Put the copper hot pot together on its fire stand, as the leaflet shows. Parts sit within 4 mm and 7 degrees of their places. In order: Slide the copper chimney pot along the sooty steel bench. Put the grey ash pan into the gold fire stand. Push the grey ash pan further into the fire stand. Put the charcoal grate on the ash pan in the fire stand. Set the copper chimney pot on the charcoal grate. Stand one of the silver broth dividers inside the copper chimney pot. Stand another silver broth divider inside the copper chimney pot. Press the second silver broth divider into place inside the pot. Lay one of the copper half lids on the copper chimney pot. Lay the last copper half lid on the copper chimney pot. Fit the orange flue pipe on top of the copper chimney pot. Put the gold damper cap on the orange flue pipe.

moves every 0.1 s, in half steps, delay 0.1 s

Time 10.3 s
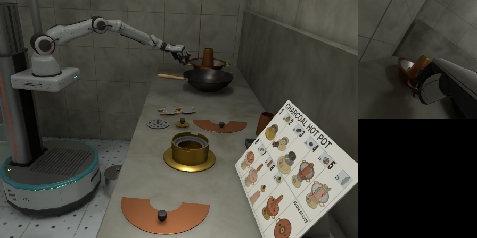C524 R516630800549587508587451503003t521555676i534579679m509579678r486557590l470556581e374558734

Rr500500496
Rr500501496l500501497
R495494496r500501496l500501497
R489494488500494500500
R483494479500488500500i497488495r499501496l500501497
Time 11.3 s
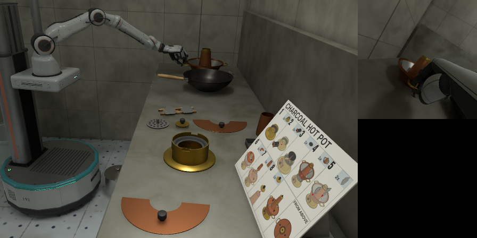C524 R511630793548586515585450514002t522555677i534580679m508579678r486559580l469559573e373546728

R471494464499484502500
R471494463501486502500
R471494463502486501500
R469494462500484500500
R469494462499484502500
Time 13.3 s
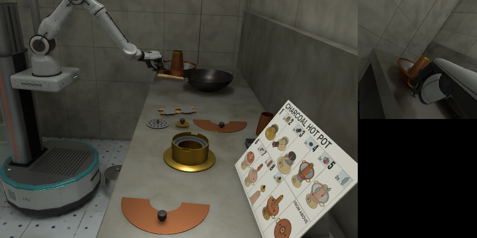C524 R467630739534586538566450556002t521555677i534579678m508579678r486560579l469559572e360514690

R458496444
R467496457499496502500t501516495i497489497m500493497r500501500
R478496475499496502500t500506498i499496499m500497499
Rt500499500i500501500m500501500r500499500
Rt500499500r500499500
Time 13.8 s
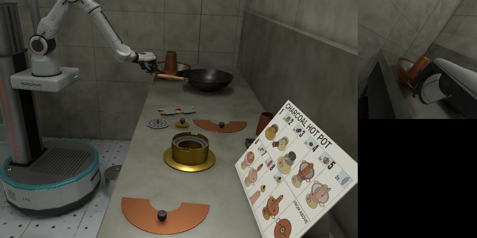C524 R459630728531586540563450560004t521555677i534580679m509580678r486561580l469559572e356511683

R499496498t500499500i500502500m500502500
Rt500499500i500502500m500502500
Rt500495499i500505499m500505499r500500501l500499501
Rt500492499i500506499m500505499r500500505l501497504
Rt500494500i500504500m500504500r500499505l502496505
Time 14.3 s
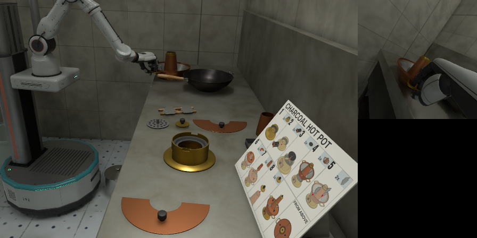C524 R459630728531587540563450560013t521550676i534584678m508584677r486560580l468559573e356511683

Rr500498510l501498507
Rr500498507
R495488496t500501500m501502501r500499506l501499504
R490478491m501503501l501500502
R486466483m500501501r500500503l501500503
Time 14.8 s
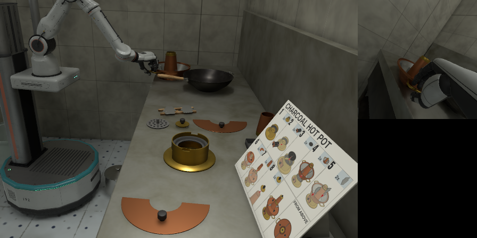C524 R458628727531586540563450560020t521546677i534587679m509587678r486557592l470555582e355511683

R485460481l500500502
R486464483m500499500l500500502
R489474488
R494484492
hold
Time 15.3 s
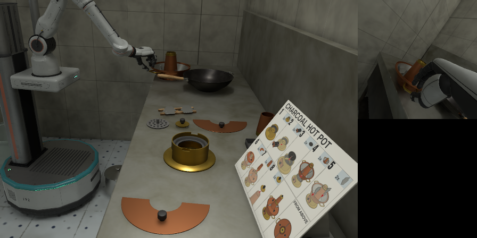C524 R455620724531586539563450560020t521546677i534587679m509587678r486557594l470555584e348506682

R498498499
hold
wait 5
R500484492497504495500t500496500i499504500m500504500
R508468479496508493500t500490500i499510500m500510500
R521452462493514488500t500485500i500514500m500515500
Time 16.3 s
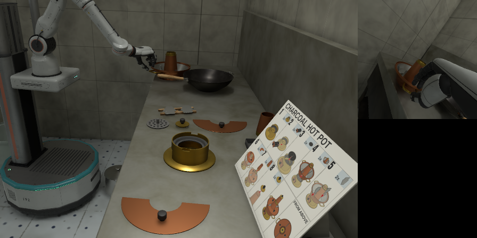C524 R455619723532586539563450559021t521545677i534588679m509588678r486557594l470555584e347505682

R536446448488520484500t500483500i500516500m500517500
R544446436484526483500t500482500i500517500m500517500
R548450427484530485500t500486500i500513500m500513500
R550458421481532486500
R549464418480534490500
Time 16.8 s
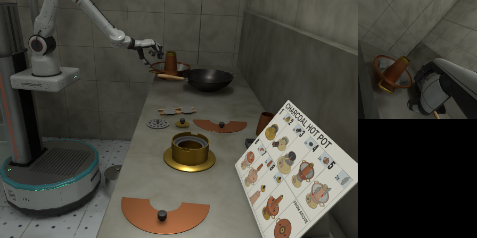C524 R466606707549584521567448552071t521521677i534612679m509613678r486557594l470555584e338501682

R545470415479534494500
R543472410478534498500
R539478403479534502500
R535482400480534505500
R530488396483532510500
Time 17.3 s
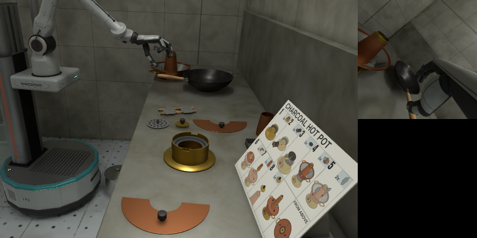C524 R479599682553584489580454539076t521517677i534615679m509616678r486557594l470555584e335500682

R524492395486532513500
R519496391489530516500
R515500390493526519500
R510504401497520518500
R505506412500516515500
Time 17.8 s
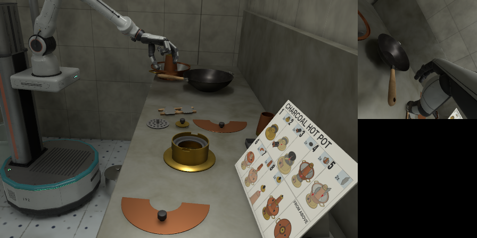C524 R485599653535588468593469519076t521517677i534615679m509616678r486557594l470555584e341503679

R502508413502514513500
R499518402504514516500
R495534396507514519500
R493550400511512520500
R492564406511510518500
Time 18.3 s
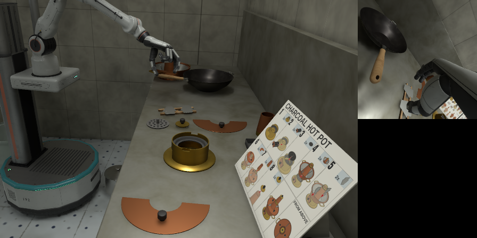C524 R484604629516593468599485505076t521517677i534615679m509616678r486557594l470555584e350508672

R492574427512506516500
R495574446511504513500
R499562468508502509500
R498544485505502506500
R499520498
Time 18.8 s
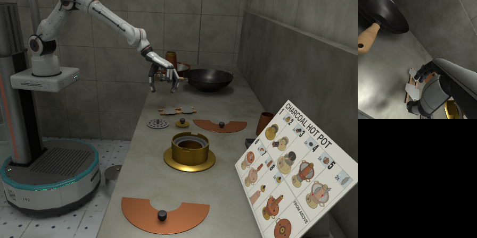C524 R482623612500598479600500498076t521517677i534615679m509616678r486557594l470555584e361521660

hold
hold
hold
R498498499 B500499500
B501494500
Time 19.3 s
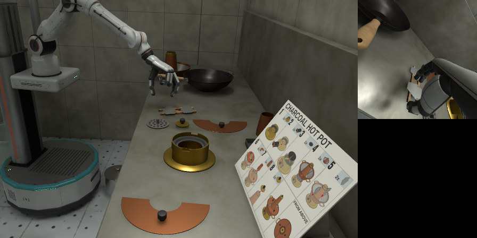C524 R482626611499598479600501498076t521517677i534615679m509616678r486557594l470555584e362522660

B504483500
B507471500
B509459499
B510451499
B512444499
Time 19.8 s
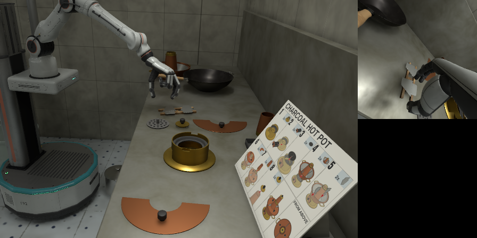C524 R483626599499598479600501498076t521517677i534615679m509616678r486557594l470555584e363522648

B513440499
B514437499
B513438499
B513440499
B512444499
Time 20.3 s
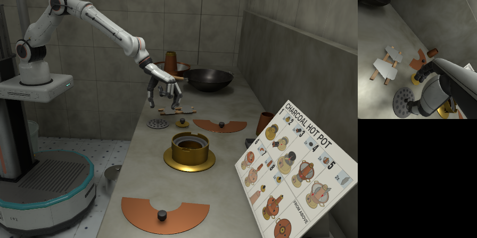C524 R485626565499598479600501497076t521517677i534615679m509616678r486557594l470555584e365522614

B510452499
B508461500
B506471500
B504483500
B503494500
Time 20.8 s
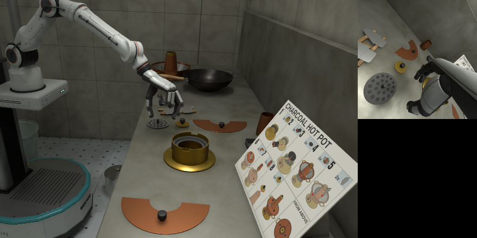C524 R486626540499598479600500497076t521517677i534615679m509616678r486557594l470555584e366522589

B507498500
B516496500
B528491500
B538488500
B546486500
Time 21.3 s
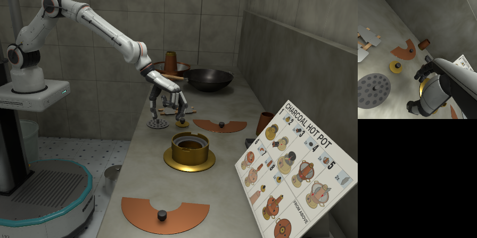C524 R491626536499598479600500497076t521517677i534615679m509616678r486557594l470555584e372522585

B553484500
B558482500
B562481500
B563481500
B563481500
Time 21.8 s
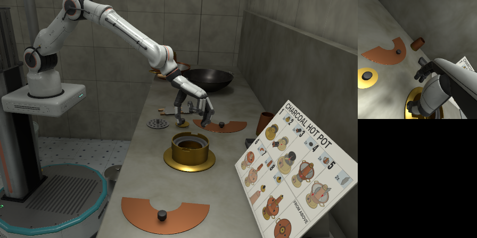C524 R519626522499598479600500497076t521517677i534615679m509616678r486557594l470555584e400522571

B561482500
B558483500
B553484500
B546486500
B537489500
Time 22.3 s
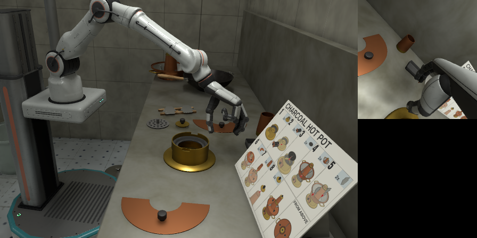C524 R550626507499598479600501497076t521517677i534615679m509616678r486557594l470555584e430522557

B528492500
B517495500
B507498500
hold
hold
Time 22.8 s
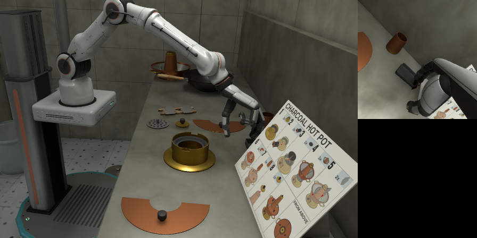C524 R562626501499598479600501497076t521517677i534615679m509616678r486557594l470555584e442522551

hold
hold
R513500498
R528500496
R548502493
